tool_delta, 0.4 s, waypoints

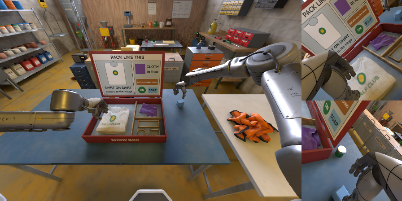R 237 529 646, 6 99 -10, -57 12 81, 59, tips 12 13 134, 25 89 135, 7 89 135, -12 90 132. L -281 455 379, -1 100 0, -17 0 -98, 35, tips 14 -25 134, 24 -76 135, 6 -77 136, -12 -77 131. Base. Head 0 42. Camera 649, 0 67 74, 100 0 0

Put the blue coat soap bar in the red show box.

R480502554502505543501t499499500i500501500m500500500r500500500 L500500500t500500500i500499500m500500500 B500500500
